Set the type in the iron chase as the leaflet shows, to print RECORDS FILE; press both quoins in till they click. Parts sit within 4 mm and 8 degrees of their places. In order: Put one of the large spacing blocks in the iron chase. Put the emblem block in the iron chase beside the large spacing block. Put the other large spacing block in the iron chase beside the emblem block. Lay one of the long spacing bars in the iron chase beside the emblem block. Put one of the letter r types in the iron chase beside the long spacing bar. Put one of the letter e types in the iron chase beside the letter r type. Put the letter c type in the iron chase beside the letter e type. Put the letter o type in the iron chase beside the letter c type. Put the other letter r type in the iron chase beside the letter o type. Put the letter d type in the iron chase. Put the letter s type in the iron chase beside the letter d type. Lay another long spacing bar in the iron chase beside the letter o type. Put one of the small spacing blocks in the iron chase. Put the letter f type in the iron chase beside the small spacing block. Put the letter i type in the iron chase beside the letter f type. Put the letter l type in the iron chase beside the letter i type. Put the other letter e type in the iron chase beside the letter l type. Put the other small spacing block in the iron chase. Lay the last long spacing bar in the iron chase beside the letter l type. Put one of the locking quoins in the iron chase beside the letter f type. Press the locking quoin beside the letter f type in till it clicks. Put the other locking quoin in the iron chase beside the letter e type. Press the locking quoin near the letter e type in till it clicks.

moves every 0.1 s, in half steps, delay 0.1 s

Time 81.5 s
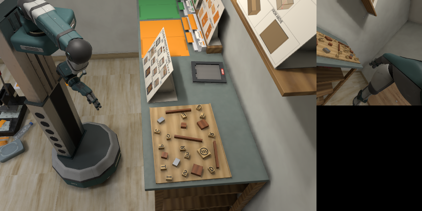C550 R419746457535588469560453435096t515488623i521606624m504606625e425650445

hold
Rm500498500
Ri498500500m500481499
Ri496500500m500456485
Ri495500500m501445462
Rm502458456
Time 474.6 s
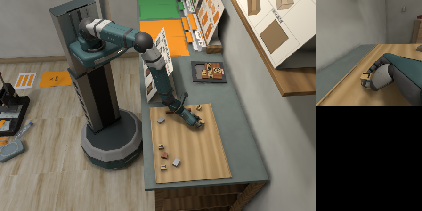C550 R565785456577562517522500403009t515530625i515565625m506543566e485675493

Rt501506498m500501500
hold
hold
R502500501
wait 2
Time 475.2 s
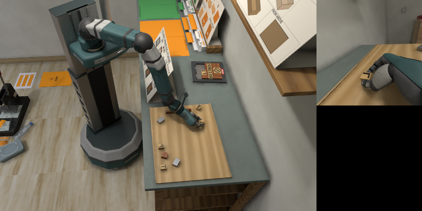C550 R565785456577562517522500403009t515530624i516565625m506544566e485676493

hold
R500502500t500503500i500497500
Rt499500500i500499500
Rt500498500i500502500
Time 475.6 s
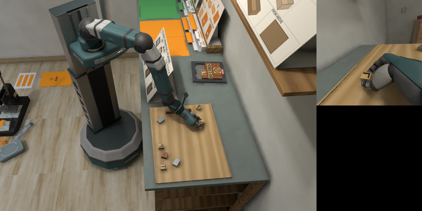C550 R565786456577562517522500403010t515530624i515566626m506544566e485676493

R500500500t500496500i500504500
Rt500496500i500504500
Rt500496500i500502500m500500501
Rt500497500m500499504
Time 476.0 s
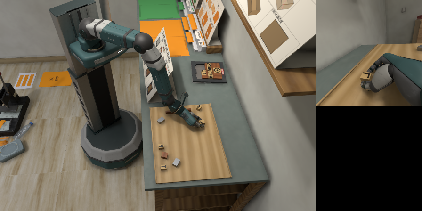C550 R565786456577562517522500403016t515526625i515570626m506544566e485676493

Rm500499505
Ri500501500m500500505
Rt500499500m500499503
Rm500500502
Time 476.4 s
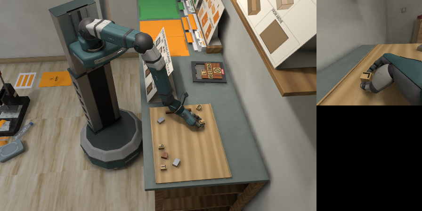C550 R565786456577562517522500403018t515524624i515570626m506543571e485676493

Rm500500502
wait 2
R500482500
R500466500
R500458500
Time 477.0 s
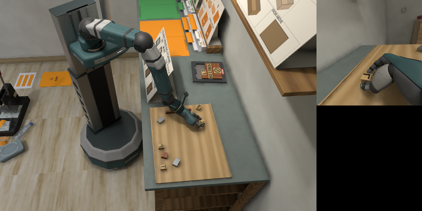C550 R565783456577562517522500403018t515524624i515571626m506543574e485675493

R500464500
R500478500
hold
hold
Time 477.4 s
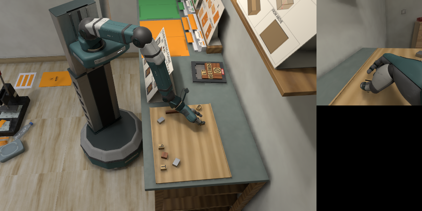C550 R565777456577562517522500403018t515524624i515571626m506543574e484668493

hold
R506494502493486527500t501495500i500504500
R510490502485472554500
R510488502478460560500t500496500
R508492501476454555500
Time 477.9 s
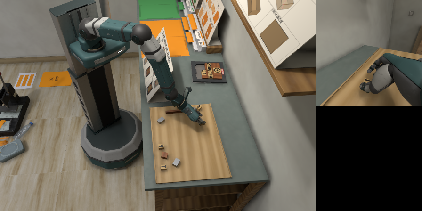C550 R566777456562576520532499405023t515520624i515574626m506543574e483663494

R510494502473450550500
R509494504471446544500
R508496507468442537500
R506496507466440531500
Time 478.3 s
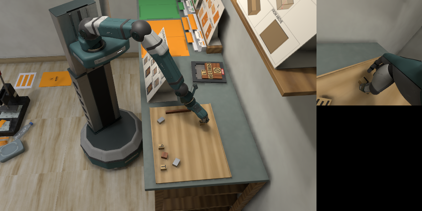C550 R566776456521596518564500423025t515519624i515575626m506543574e483661496

R505498509463438526500
R505498509461438521500
R503500510458440518500
R500500511458440513500
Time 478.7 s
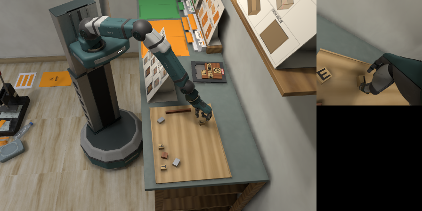C550 R566776457498600494592499460025t515519624i515575626m506543574e484661498

R497502512453442509500
R497504512449444503500
R495506511447448498500
R494508509448456494500
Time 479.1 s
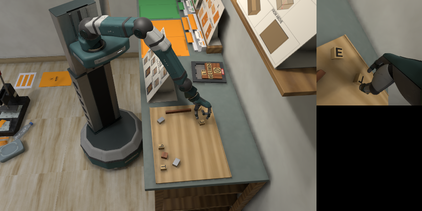C550 R566776458502591460600499503025t515519624i515575626m506543574e485660500

R497522503467474495500
R500538496
R501540492496498498500
R501530492
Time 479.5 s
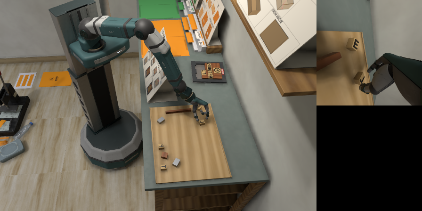C550 R566780458514579440597500524025t515519624i515575626m506543574e487663501

R500514494
R501506498
R500500500500500500500
hold
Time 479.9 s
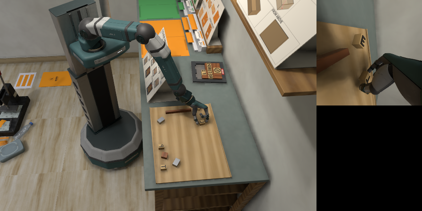C550 R567784457515578439597500524025t515519624i515575626m506543574e487668500

Rt500506500i500495500
hold
Rt500506500i500495500
Rt500505500i500495500
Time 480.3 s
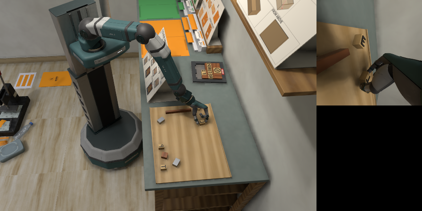C550 R567784457515578439597500524019t515523625i516571626m506543574e487667500

Rt500505500i500495500
Rt500501500i500494500
Rt500503499i500496499
Rt500505498i500495498m500500497
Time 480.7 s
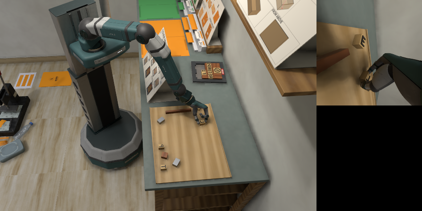C550 R567784457515578439597500524015t515525625i515567626m506543574e487667500

hold
Rt501508499i501494499m500500497
Rm500500497
Ri501493499m500500497
hold
Rm500500498
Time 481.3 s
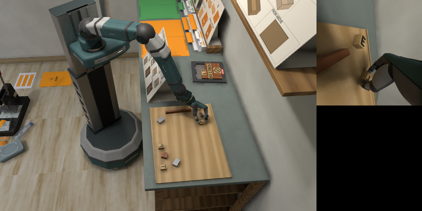C550 R567784457515578439597500524014t515527625i515568626m507543569e487667500

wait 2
R500502500
R501500498510506502500
R502498496526520504500
R503498493536530506500
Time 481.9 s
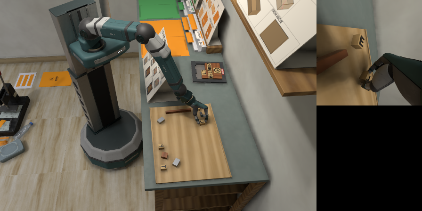C550 R567784457512581443598500520014t515527625i515568626m507543567e487667500

R505498493537534504500
R504498495536536502500
R502498494535538499500
R502500494534538496500
